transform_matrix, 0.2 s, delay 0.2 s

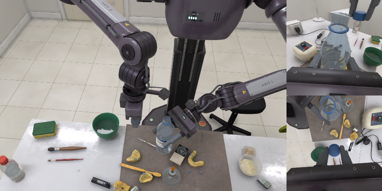R 487 -217 278, 0 -1 -100, 100 2 0, 30. L 493 -128 190, 55 -76 -34, -82 -58 -2, 57. Camera 939 -147 913, -66 -6 -75, -10 100 0
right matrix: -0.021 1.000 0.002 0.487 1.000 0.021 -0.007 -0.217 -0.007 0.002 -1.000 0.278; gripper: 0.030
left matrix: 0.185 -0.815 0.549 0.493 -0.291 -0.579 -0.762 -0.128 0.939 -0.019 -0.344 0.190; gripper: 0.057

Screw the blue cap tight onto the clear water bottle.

right matrix: -0.536 0.845 0.001 0.485 0.845 0.536 0.000 -0.134 0.000 0.001 -1.000 0.331; gripper: 0.023
left matrix: 0.198 -0.810 0.552 0.494 -0.278 -0.587 -0.760 -0.125 0.940 -0.003 -0.342 0.190; gripper: 0.052
